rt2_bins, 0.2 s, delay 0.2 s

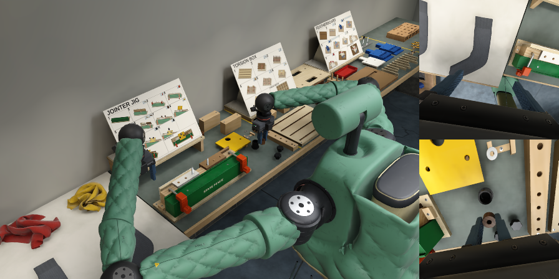R 636 -285 74, 0 1 -100, -1 -100 -1, 26. L 599 450 273, 0 0 -100, 0 -100 0, 110. Base. Camera -410 1044 1264, 60 -56 -58, -70 -72 -3

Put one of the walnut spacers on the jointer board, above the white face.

0 130 153 145 128 128 128 225 128 128 128 128 128 128 0 128 128 128
